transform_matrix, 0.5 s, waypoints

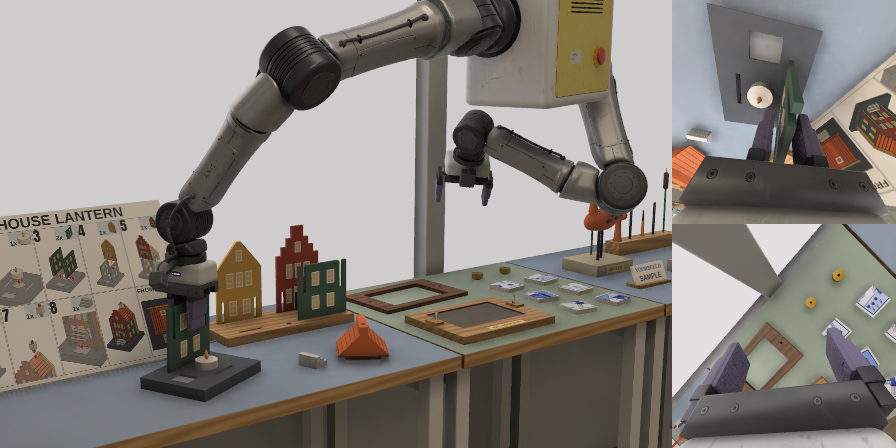R 239 -132 214, 33 -34 -88, -81 -57 -8, 94. L 336 651 97, 0 0 -100, 99 13 0, 24. Base. Camera -812 1818 582, 57 -80 -19, -81 -58 0
right matrix: 0.476 -0.814 0.332 0.239 -0.742 -0.575 -0.344 -0.132 0.471 -0.083 -0.878 0.214; gripper: 0.094
left matrix: -0.129 0.992 0.002 0.336 0.992 0.129 0.002 0.651 0.001 0.003 -1.000 0.097; gripper: 0.024
base: 0.000 0.000 0.000

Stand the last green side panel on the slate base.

right matrix: 0.476 -0.814 0.332 0.239 -0.743 -0.575 -0.344 -0.132 0.471 -0.083 -0.878 0.214
left matrix: -0.129 0.992 0.003 0.336 0.992 0.129 0.004 0.651 0.003 0.003 -1.000 0.119
